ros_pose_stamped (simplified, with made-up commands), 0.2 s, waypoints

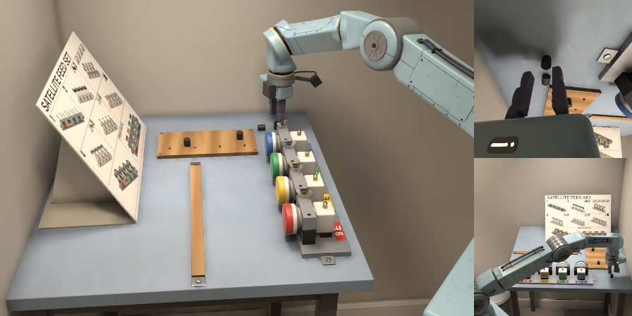R 736 -215 45, 0 0 -100, -89 45 0, 28. Base. Camera -3 929 692, 53 -69 -49, -80 -61 -1
pose: {position: {x: 0.7356, y: -0.2147, z: 0.0448}, orientation: {x: -0.525, y: 0.851, z: 0.000, w: 0.003}}
gripper: {position: 0.0283}
base: {forward: 0.0000, left: 0.0000, turn_left: 0.000}

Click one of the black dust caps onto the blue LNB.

pose: {position: {x: 0.7358, y: -0.2152, z: 0.0247}, orientation: {x: -0.524, y: 0.851, z: 0.000, w: 0.002}}
base: {forward: -0.0001, left: 0.0001, turn_left: 0.000}
